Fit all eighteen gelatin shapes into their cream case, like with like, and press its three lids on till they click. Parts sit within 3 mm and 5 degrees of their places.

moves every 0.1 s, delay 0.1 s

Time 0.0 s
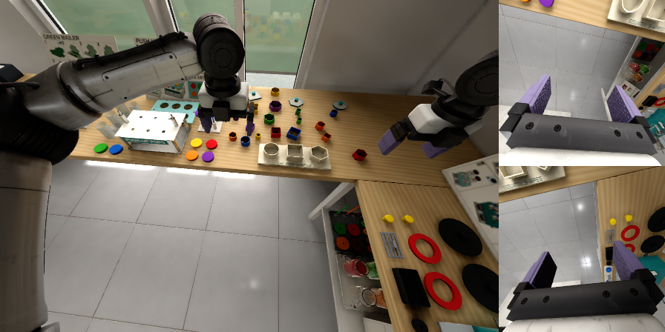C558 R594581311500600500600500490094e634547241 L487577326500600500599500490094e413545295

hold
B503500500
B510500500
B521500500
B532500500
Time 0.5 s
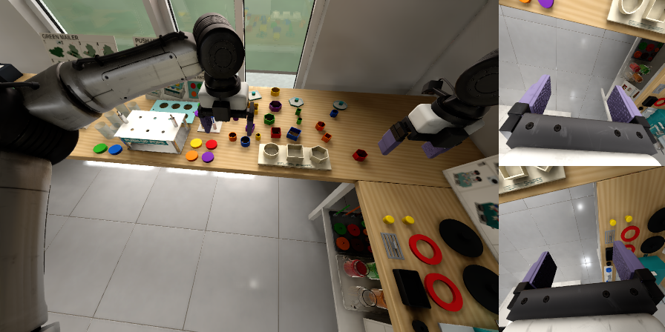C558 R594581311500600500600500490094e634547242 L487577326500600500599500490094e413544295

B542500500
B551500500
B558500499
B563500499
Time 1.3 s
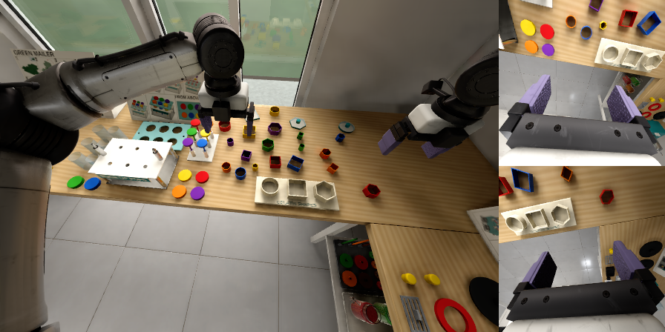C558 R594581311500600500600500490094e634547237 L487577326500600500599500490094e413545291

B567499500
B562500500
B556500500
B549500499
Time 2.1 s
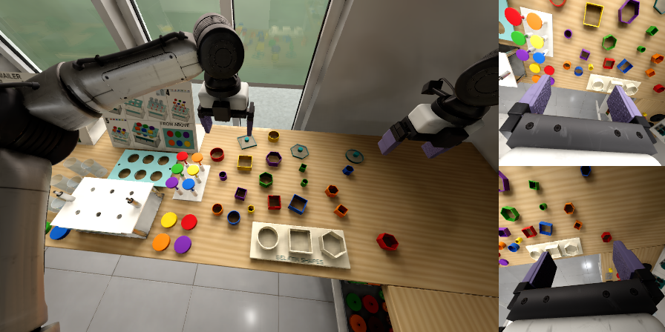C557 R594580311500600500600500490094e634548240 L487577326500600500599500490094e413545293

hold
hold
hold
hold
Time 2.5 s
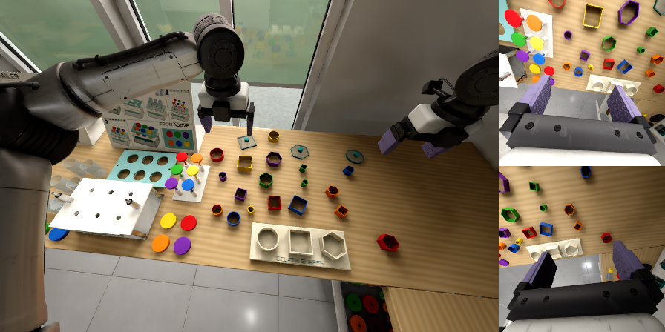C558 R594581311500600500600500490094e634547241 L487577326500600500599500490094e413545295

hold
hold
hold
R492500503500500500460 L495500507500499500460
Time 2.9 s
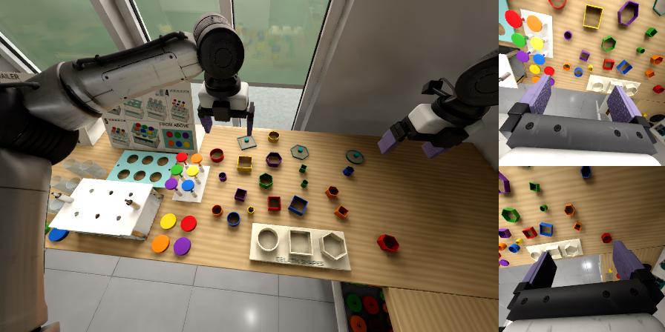C558 R594581311500600500600500490094e634547241 L487577326500600500599500490094e413545295

R483500507500500500460 L490500516500499500460
R470500512500500500460 L482500527500498500460
R460500515 L476500535500497500460
R451500518500500500460e474491531 L471500542500496500460
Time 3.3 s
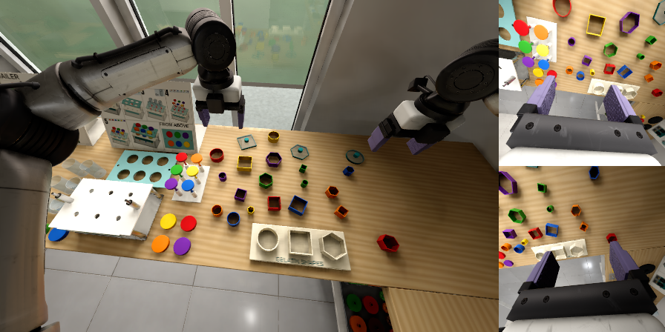C558 R583581316500600500599500490075e629546249 L481577336500600500600500493072e412546295

R448500520500500500460e469490533 L469502545500495500460
R446500521500499500462e465491534 L471513542501495500460
R446500520e463493533 L475527536501496500463
R446500519e461494531 L482542526500496501500
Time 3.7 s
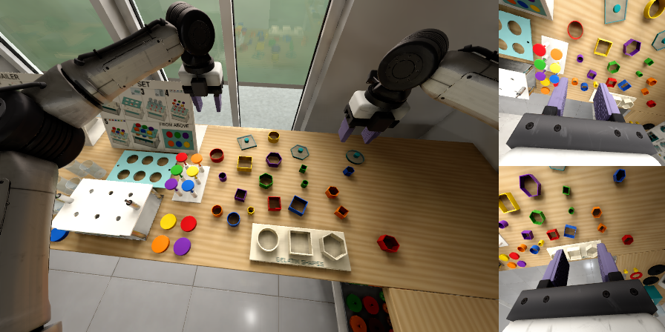C557 R564580323500600500600500491044e618543259 L470580352501600500600499499040e413548295

R447500520e459496530 L488551518500496501500
R447500520e456497528 L493556512501496500500
R446500520e454496525 L494557508501496500500
R446501520 L495557506501496500500
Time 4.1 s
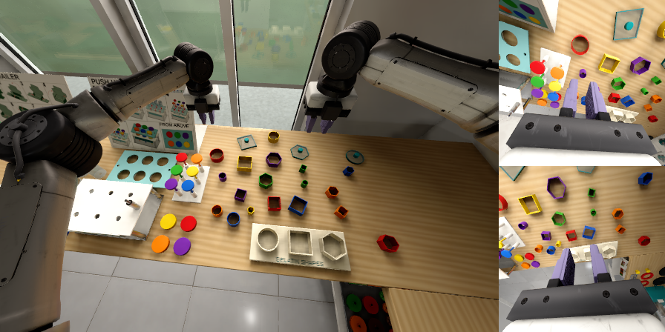C558 R542580332500600499600500491028e601541272 L465601359500600500600500504017e412558297

R446500520 L497556504501495500500
R447500520 L498557503500495500500e502526501
R447501520501499500500 L499557502500496500500
R449507520 L499554502500496499500
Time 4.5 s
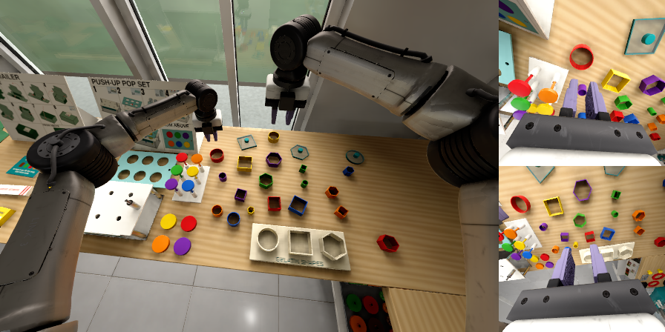C558 R519581340500600499600500491028e579541282 L464626361500600499599500511017e412571298

R452517518 L499550501500496500500
R463531514 L500539500501497500500
R475545510e474525506 L501527500
R485554507e485527505 L501514500e501505500
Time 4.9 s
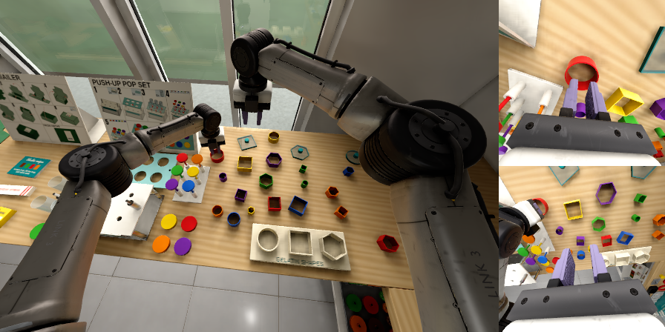C558 R501590347500600499600500492028e558547287 L464645361500600500599500516017e415581298

R490556505e490529505
R493557504e494531504
R494558503e493531503 L499500500
R496557501500499500500
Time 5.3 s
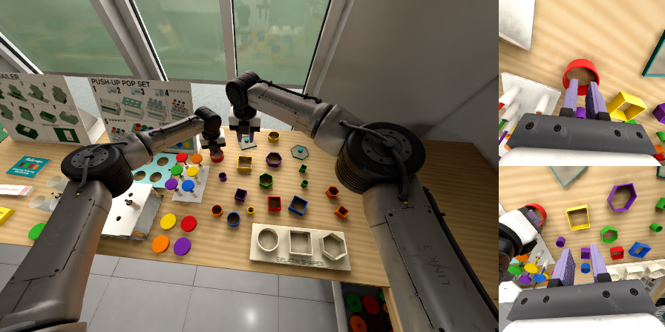C558 R496617349500600500600500492028e551562289 L464646361500600500599500516017e415582298

R497556501
R498554501
R499549500
R500539500
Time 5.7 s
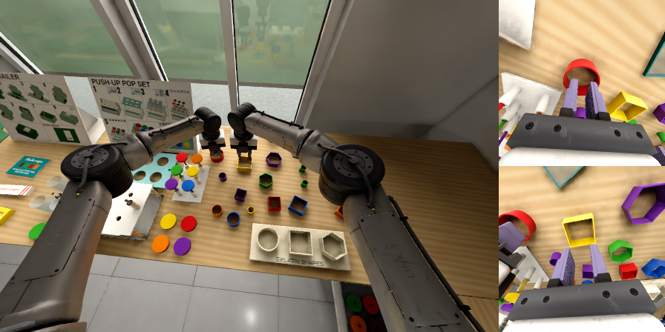C558 R495637349500600499600500492028e549573289 L464647361500600500599500516017e415582298

R500528500
R500514500
hold
hold
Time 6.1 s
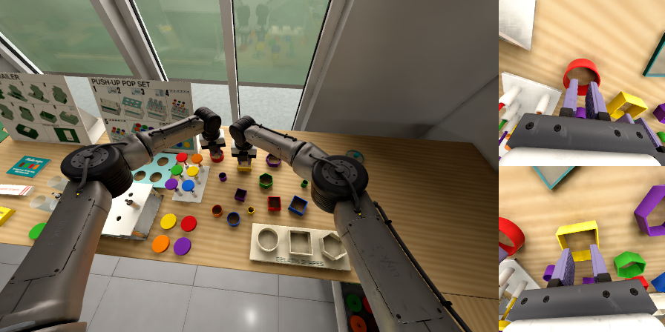C558 R495647349500600500600500492028e546581289 L464647361500600500599500516017e415582298

hold
R500500500
R499500501
R499500504
R499502504500500501500
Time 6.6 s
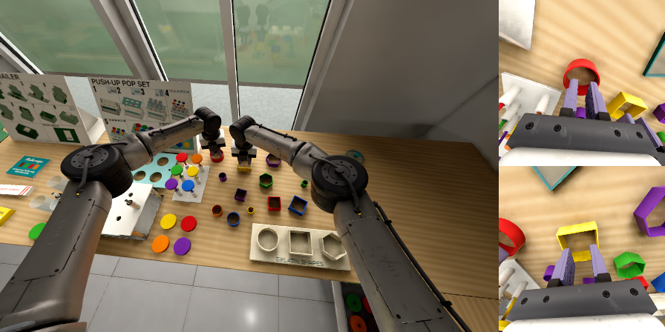C558 R495647350500600500600500492028e546581289 L464647361500600500599500516017e415582298

R499506503
R500510501
R500513500
R500512499e497504499
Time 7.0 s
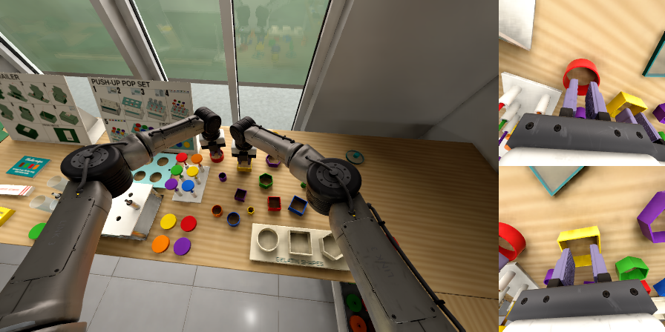C558 R495649351499600500600500492028e544583288 L464647361500600500599500516017e415582298

R500508500
R500503501501500500513
hold
hold
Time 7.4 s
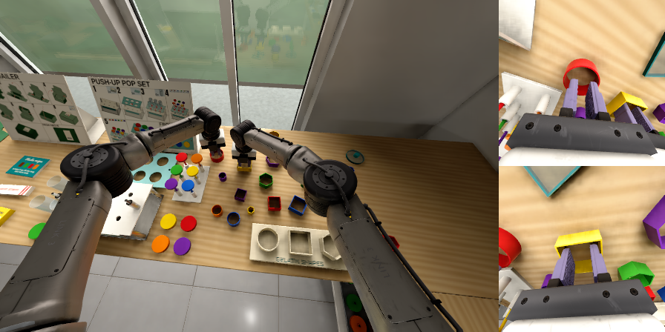C558 R495652351500600500600500492028e543584288 L464646361500600500599500516017e415582298

hold
hold
hold
hold
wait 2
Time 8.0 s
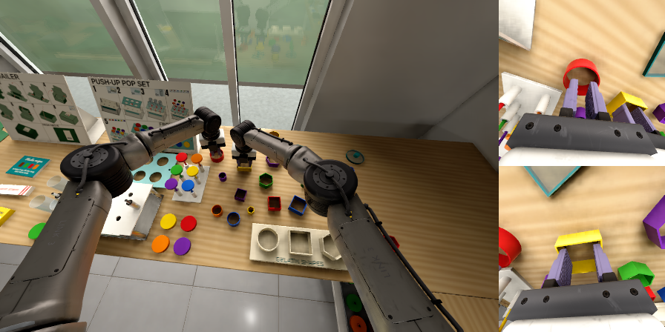C558 R495652351500600500600500492038e543584288 L464646361500600500599500516017e415582298

hold
R500495500
R500487500
R502475498
R504465493
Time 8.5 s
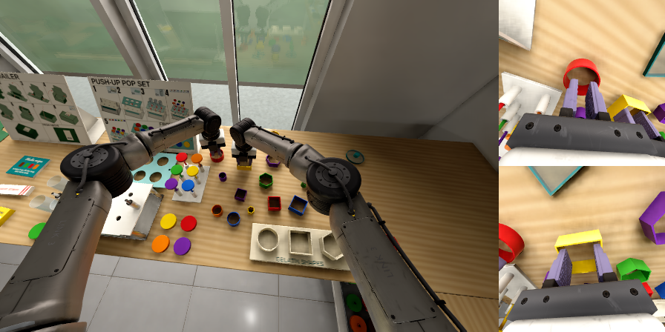C558 R495649351500600500600500492038e544583288 L464646361500600500599500516017e415582298

R510465483e534471505
R518476468e548471502 Le500499500
R525488457499501500500
R528496452
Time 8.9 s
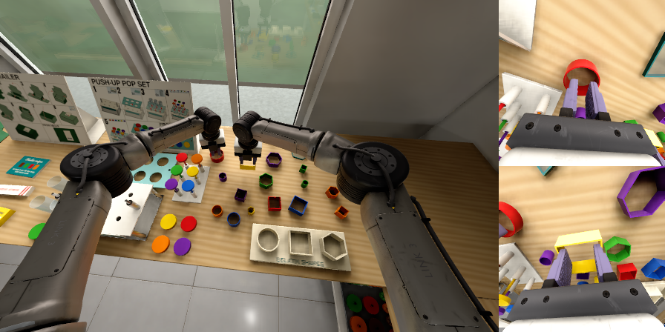C557 R500636341500600501600500492038e558572289 L464646361500600500599500516017e415582298

R527499452
R526501452e544488490
R527501453
R528501453
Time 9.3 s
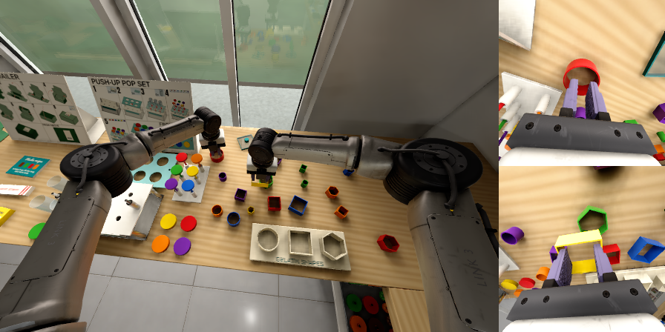C558 R511636321500600501600500492038e579566286 L464646361500600500599500516017e415582298

R528500452499501500500
R527501452
R527501452e531493484 L500500500
R527501452
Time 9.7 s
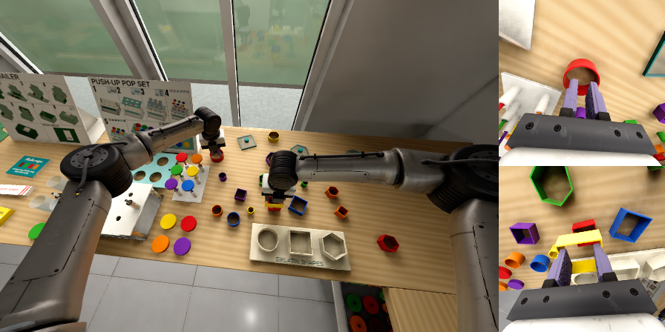C558 R524636299500600501600501491038e598562279 L464646361500600500599500516017e415582298

R527501452
R527501452
R526502455
R524503459
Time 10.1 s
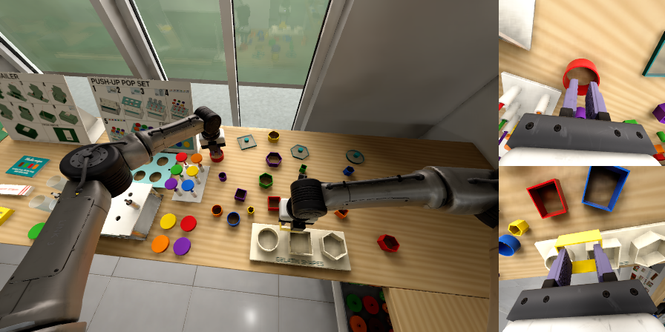C558 R534635282499600501600501491038e608561272 L464646361500600500599500516017e415582298

R519506467e517501486
R512509477499501500500e512504491
R506508488
hold
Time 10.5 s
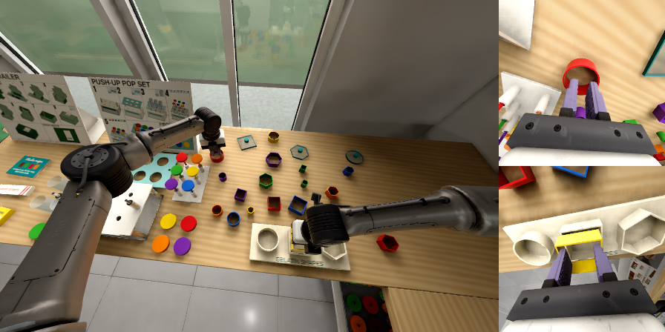C558 R541639270499600500599501490038e617562266 L464647361500600500599500516017e415582298

R501500499
hold
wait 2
L499500502
R500501500 L498500503
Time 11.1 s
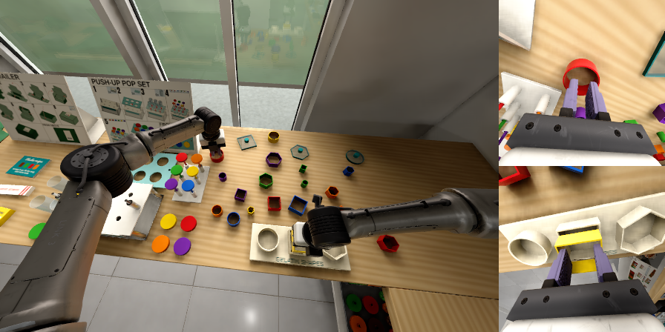C558 R541639269499600500599501490038e617563265 L464647361500600500599500516017e415582298

R500503501 L499502502
R500506502 L500505501
R500511501500500499500 L500508500
R500515500 L500509500
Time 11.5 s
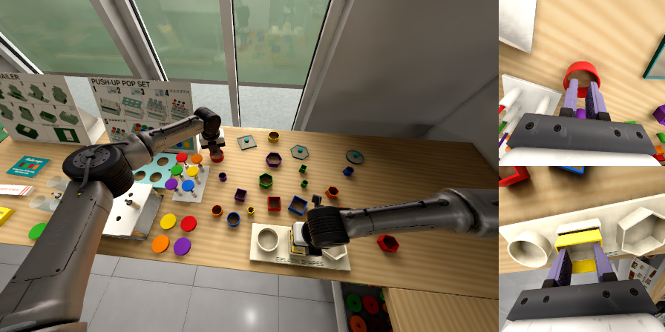C558 R541641270499600500599500490038e617565266 L463648362500600500599500516017e416583298

R500517500 L500510500
R500517500 L500509500
R500511500 L501506500
R500505500 L501503500
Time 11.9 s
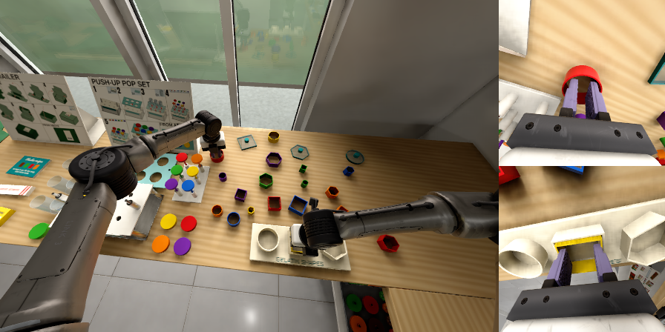C558 R541647270500600500599500490038e616569267 L463651362500600500599500516017e417585298

L500501500
R500501500
R500501500500500500493 L500500500499500500513
hold
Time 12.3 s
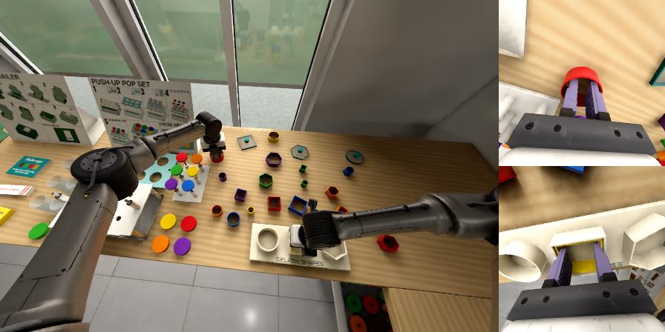C558 R541648270500600500599500490038e616570267 L463652362500600500599500516017e417585298

hold
R500501500500500500504
hold
hold
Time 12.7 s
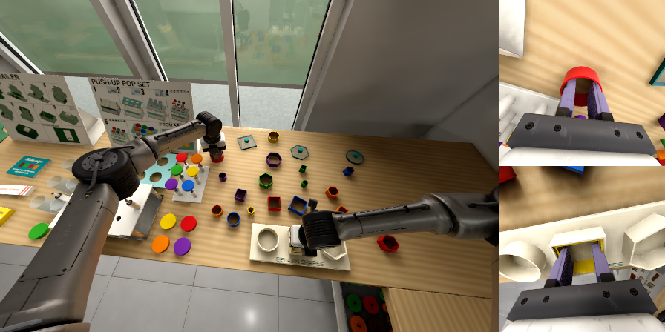C558 R541648270500600500599500490031e616570267 L463652362500600499599500516026e418585298

R500498500 L500498500
R500491500 L500491500
R499484502500500500485 L500481499
R497483517e497485502 L502470496500503500500
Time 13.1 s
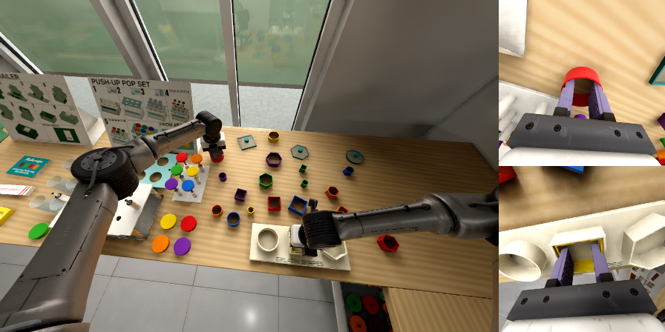C558 R541646270500600500599500490032e617568267 L463650362500600500599500516026e416583298

R495487533e492485506 L506464489500507500500
R492492546e487490510 L514470477500511500500
R491496551e484496512 L521481464500514500500
R492499552e483497513 L526493455500516500500
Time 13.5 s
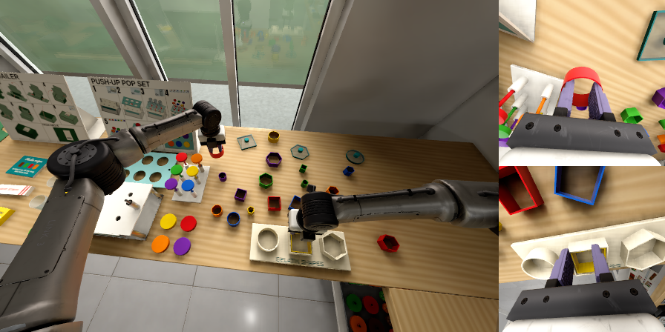C557 R539641284500600500599500490032e612564270 L468637355500600500600500504027e410577297

R492500552 L527498452500517500500
R492500553 L527500453499517500500
R491501554501501500500 L527501453499517500500e502499501
R492500553 L528501453499517500500e505497502
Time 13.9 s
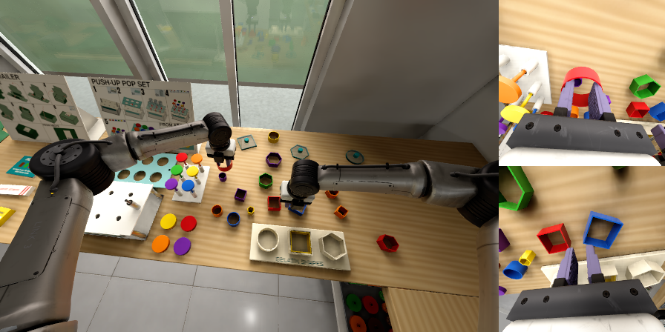C558 R535641306500600500599500490017e603565276 L478636336500600500598500480027e408576296

R492500553 L528501453499517500500e508497503
R492500553 L528501453499517500500
R491500553e466508516 L527500453500517500500
R491501553e464509515 L527500453500517500500
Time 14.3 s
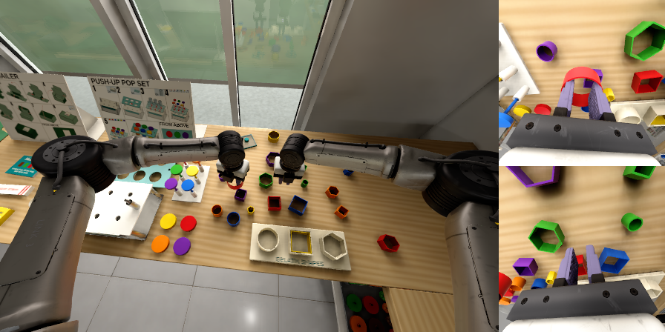C558 R532641326500600500599500489017e595567281 L488636319500600500592500460027e411574297

R492502552e461513514 L527501454499517500500
R493506548501501500500e459518513 L527501454499517500500
R494510541e459517510 L527500453499516500500
R495514527e469517506 L527499453500516499500
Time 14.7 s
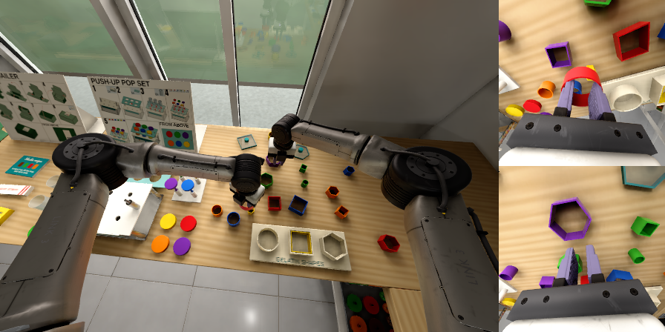C558 R529641347500600500599500489017e579572286 L499636299499600500579501439027e419575299

R498515514e480513504 L527501454500516499500
R500511504e491507502 L525503457499516500500
R501504501e498502501 L522504463499515500500
L516507474500511500500
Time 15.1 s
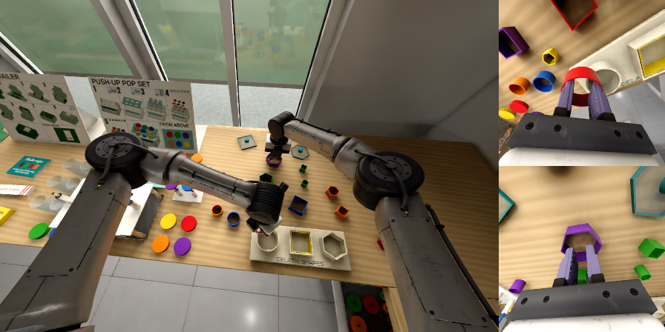C558 R528647355500600500599500488017e569578288 L511637278500600500560500420027e436577301

L509508484500506500500
L504505492
L501502498500501500500
hold
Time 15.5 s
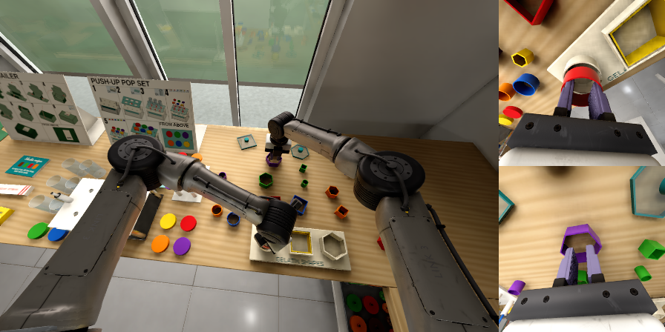C558 R528647355500600501599500488017e569577288 L515639272500600500554500416027e440578301

hold
R500500500
R500500501
R499500502
R498501503 L500501500
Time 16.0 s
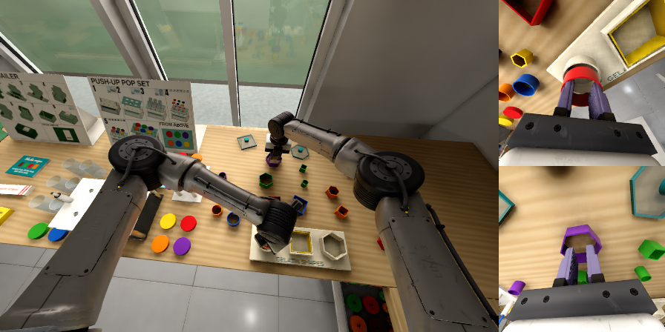C558 R528647355500600501599500488017e569577288 L515639272500600500553500415027e440578301

R499503502 L500504500
R500505501499500500500 L500508500
R500507500 L501513500
R500508500 L500516500
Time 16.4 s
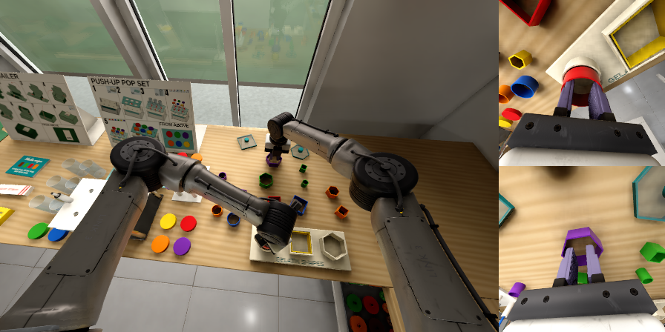C558 R528648356500600500599500488017e568578288 L515641272500600500553500415027e440579301

R500509500 L500517500
R500507500 L500514500
R500505500 L500509500
L500504500
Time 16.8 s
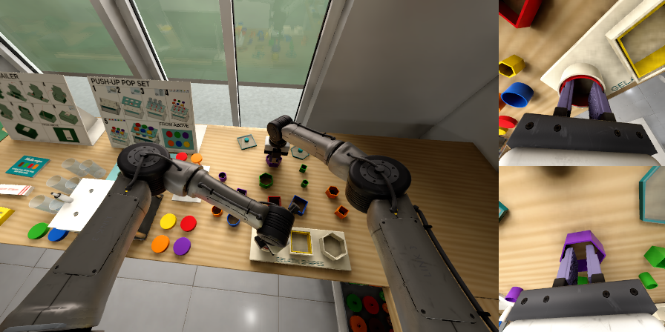C558 R527651356500600500599500488017e566581288 L515647272500600500553500415027e440584300

hold
R500500500500500500513 L500501501500500500493
hold
hold
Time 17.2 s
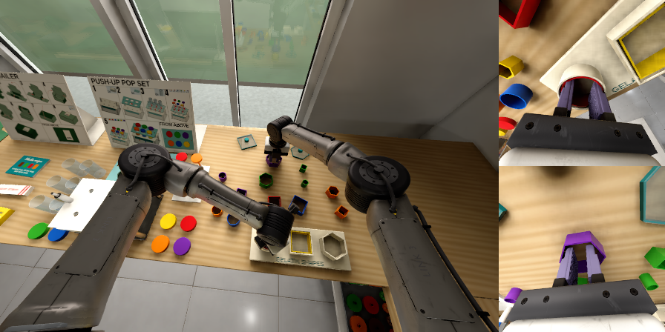C558 R527652356500600500599500488017e566581288 L515648272500600500553500415027e440584300

hold
hold
L500500500
R500499500 L500498499
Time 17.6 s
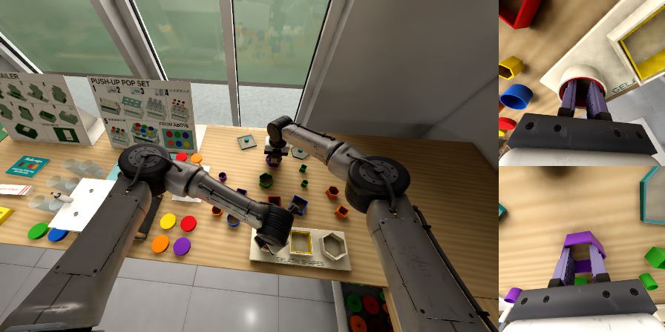C558 R527652356500600500599500488027e566581288 L515648272500600500553500415020e440584300

R500492500 L500491500
R500482500 L499484501500500500489
R500471499 L489483511500499500500
R499464497500499500500 L477486521
